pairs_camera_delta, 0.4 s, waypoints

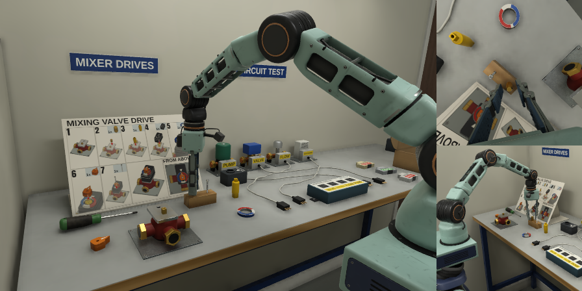R -78 128 917, -3 97 23, -4 23 -97, 36. Base. Camera 401, 3 -97 -23

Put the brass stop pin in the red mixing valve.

position x=+0 y=-1 z=+0 rotation rx=+0.0 ry=-0.1 rz=+0.1 grip=-26
